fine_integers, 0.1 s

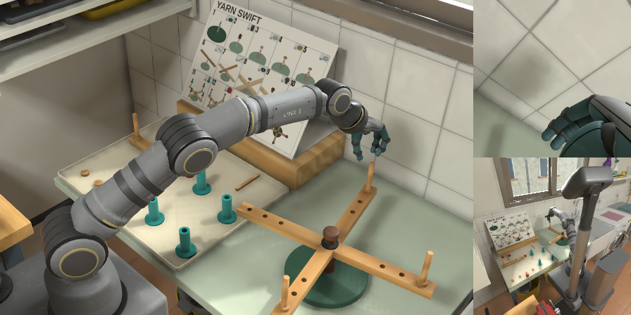R 680 -193 204, 6 -7 -100, 95 -31 8, 26, tips 13 20 105, 18 58 105, 3 59 105. Base. Camera -265 -717 991, 57 55 -61, 70 -72 0
68050,-19315,20375,24738,17858,212,2614,1282,2000,10471,1786,5843,10529,297,5906,10517,0,0,0

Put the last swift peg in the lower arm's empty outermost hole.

66252,-13038,21570,24534,18287,209,2624,1282,2050,10484,1818,5851,10528,300,5912,10514,-5,-15,-5
